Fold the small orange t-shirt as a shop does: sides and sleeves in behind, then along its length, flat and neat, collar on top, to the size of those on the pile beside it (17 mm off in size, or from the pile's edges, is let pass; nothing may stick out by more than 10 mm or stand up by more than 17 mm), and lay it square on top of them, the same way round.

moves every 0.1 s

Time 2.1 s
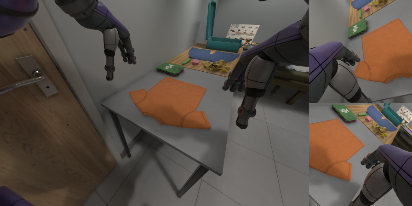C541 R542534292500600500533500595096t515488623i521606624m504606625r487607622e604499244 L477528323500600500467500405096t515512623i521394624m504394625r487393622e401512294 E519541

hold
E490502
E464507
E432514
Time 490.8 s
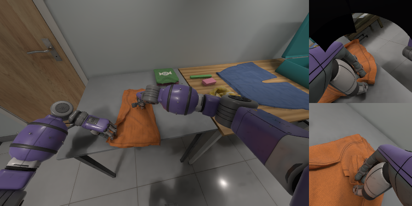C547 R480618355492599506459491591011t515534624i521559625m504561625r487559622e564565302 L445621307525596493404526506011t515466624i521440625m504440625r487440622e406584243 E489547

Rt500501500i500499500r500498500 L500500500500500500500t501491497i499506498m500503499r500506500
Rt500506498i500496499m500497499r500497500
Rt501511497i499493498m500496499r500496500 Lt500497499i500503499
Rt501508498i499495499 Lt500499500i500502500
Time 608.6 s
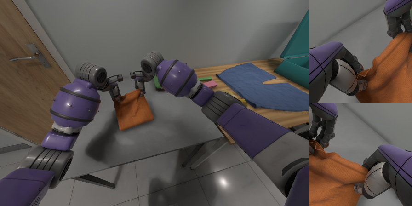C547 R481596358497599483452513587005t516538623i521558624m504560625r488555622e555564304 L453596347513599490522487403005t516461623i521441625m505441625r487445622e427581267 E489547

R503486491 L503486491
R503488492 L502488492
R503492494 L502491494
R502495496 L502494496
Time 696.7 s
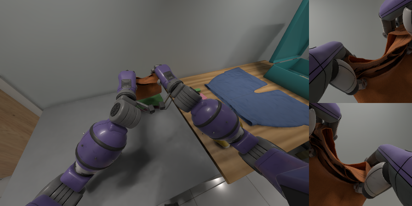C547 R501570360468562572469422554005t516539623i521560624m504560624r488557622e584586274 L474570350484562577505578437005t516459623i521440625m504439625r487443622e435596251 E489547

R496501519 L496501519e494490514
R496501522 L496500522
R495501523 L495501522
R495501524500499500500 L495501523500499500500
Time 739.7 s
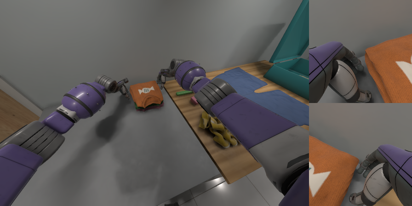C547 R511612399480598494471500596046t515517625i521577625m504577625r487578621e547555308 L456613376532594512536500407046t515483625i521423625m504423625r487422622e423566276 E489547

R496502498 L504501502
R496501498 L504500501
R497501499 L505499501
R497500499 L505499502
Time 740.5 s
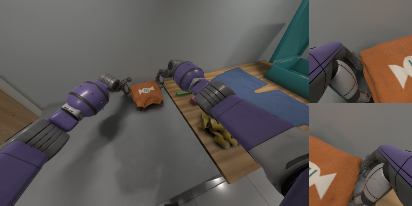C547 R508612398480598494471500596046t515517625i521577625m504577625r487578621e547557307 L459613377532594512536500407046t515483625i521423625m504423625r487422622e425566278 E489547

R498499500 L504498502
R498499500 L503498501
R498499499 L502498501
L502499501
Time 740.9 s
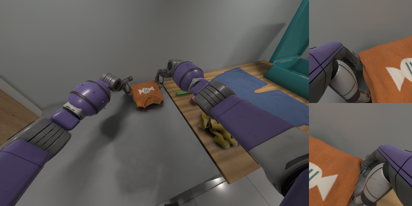C547 R507611397480598494471500596046t515517625i521577625m504577625r487578621e547557307 L461612378532594512536500407046t515483625i521423625m504423625r487422622e427565279 E489547

R500500500 L502499500
L501499500
hold
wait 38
R499500500 L501500501500499500500
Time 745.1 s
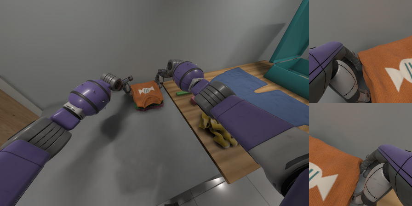C547 R507611397480598494471500596046t515517625i521577625m504577625r487578621e547557307 L461612378532594512536500407045t515483625i521423625m504423625r487422622e427565279 E489547

L502500501500498500500
L503500501501497500500
L504500501501497500500
R499501499 L504500501500497500500
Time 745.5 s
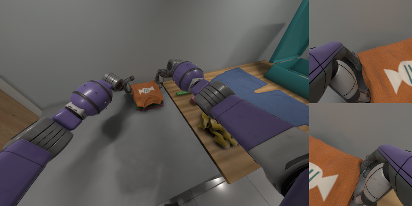C547 R507611397480598494471500596046t515517625i521577625m504577625r487578621e547557307 L462611379531594514540501408045t515483625i521423625m504423625r487422622e428566279 E489547

hold
L501500500500499500500
L501500500500499500500
hold
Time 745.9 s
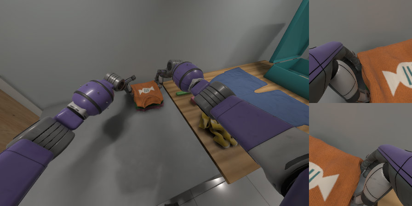C547 R507612397480598494471500596046t515517625i521577625m504577625r487578621e547557307 L463611379531594515542500409045t515483625i521423625m504423625r487422622e429566279 E489547

hold
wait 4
Ri500499500m500499500r500499500 L498500500i500501500r500501500
R501500501t500501500i500498500r500498500 L497500499t500499500r500502500
R503500501t500505500r500494500 L496501498500501500500t500495500i500503500m500502500r500506500
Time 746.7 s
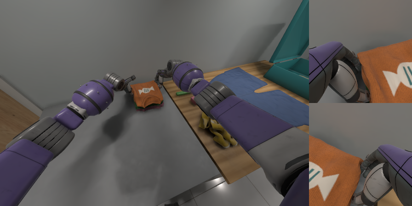C547 R507612397480598494471500596045t515517625i521577625m504576625r488577621e547557307 L462611379531594515542500409045t515483625i521423625m504423625r488423622e428566279 E489547

R504499501t501510499i500496500m500498500r500494500 L494501497500502500500t500490498i500505499m500503499r500506500
R505500501t501513498i500494499m500496499r500495500 L493501497500502500500t501488498i500506499m500504499r500505500
R506500502t501511498i500493499m500495499r500496500 L492501496500502500500m500504500r500504500
R507500502t500506499m500496500r500496500 L492501496500502500500t500498500
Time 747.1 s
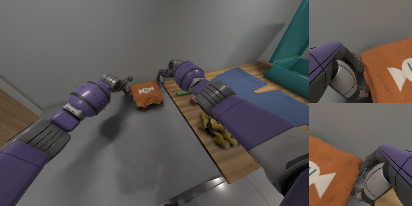C547 R509612398480598494471500596030t516528623i521572625m504574625r488571621e548557307 L460612377531594514540500408030t516473623i521429625m504427625r488429622e426566278 E489547

R506500502t499492502i500502501m500500501r500502500 L491501496500502500500r500503500
R506500501t499490502m500501501 L493501497t499503501i500500501r500500499
R505500501t499492501 L493501497500501500500t499506501i500498501m500499500r500497500
R504500501 L495500498t500507501i500497501m500498500r500495500
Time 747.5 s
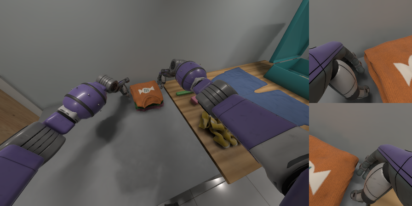C547 R511612398480598494471500596035t515522625i521572626m504572625r488572621e548556307 L456612376531594513538501407030t515474624i521429625m504428625r488430621e423567276 E489547

R502500501 L497500499500501500500r500496500
hold
L499501500t500501500
hold
hold
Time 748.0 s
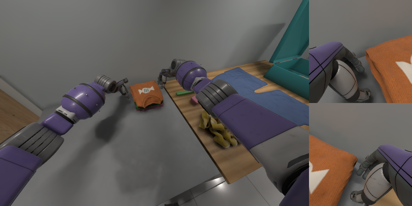C547 R512612399480598494471500596036t515521624i521572626m504572625r487573621e548556307 L455612375531594513537501407037t515479624i521427626m504427625r487426621e422567275 E489547

R500500499t500501500i500499500m500499500r500499500 L500500501500500499500i500501500m500501500
R500500498r500498500 L499500503t500498500i500502500m500502500r500502500
R500500497t500506499i500497499m500498499 L499501505500499499500t500496500i500504500m500501500
R500500497t500502500i500497500m500498500r500498500 L499502507t500499500i500502500m500502500
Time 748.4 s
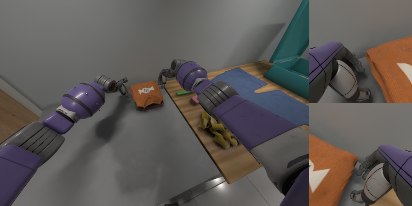C547 R512611398480598494471500596033t515523624i521571625m504571625r488571621e550557307 L455613377533594513537500407034t515478624i521429626m504428625r488428621e423567276 E489547

R500501496t500503500i500498500m500499500 L499502508501499499500t500499500i500502499m500501500r500502500
R499501496t501506499i500497500m500498500r500498500 L500501509501499498500t500494499i500504499m500503500
R499500496t500501500i500499500m500499500r500499500 L501501507t499500500i500501500m501500500
R498499497t500504499i500497499m500498499e506501499 L502500506500499499500t500497500i500502500m500501500
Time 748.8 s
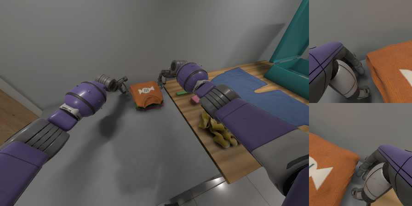C547 R512611396480598494471500596025t516528624i521568625m504569625r488569621e552560306 L455613380534593514538500408027t515474624i521432625m504430625r488430621e426566278 E489547

R498500497t499497501i500501500m500499500 L503500504t500502500i500498500
R498500498 L503499503t500501500
R498501498t500497501 L505499502
R497500498 L506498502
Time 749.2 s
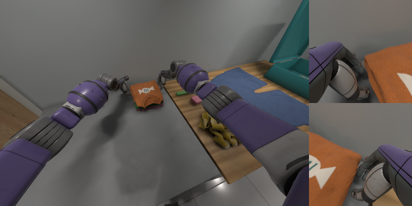C547 R511612395480598494471500596027t515526625i521568625m504568625r488569621e554560305 L457613381535593514539500408030t515475624i521431625m504430625r488430621e428565279 E489547

R497500498 L505498502
R498500498 L505498502
R498499499 L505498501
R498500499 L505498501t500498500m500501500r500504500
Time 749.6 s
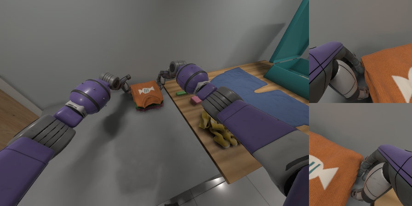C547 R510612395480598494471500596028t515526625i521568625m504568625r488569621e554561305 L459612382535593514539500408030t515475624i521431625m504430625r488430621e429565280 E489547

R497500499 L505498502t501494499i500503500m500502500r500505500
R498500499 L504499502t501492498i500504499m500502499
R498500499 L504499502t500494499m500502500r500503500
R499500499 L504499502t500498500i500501500
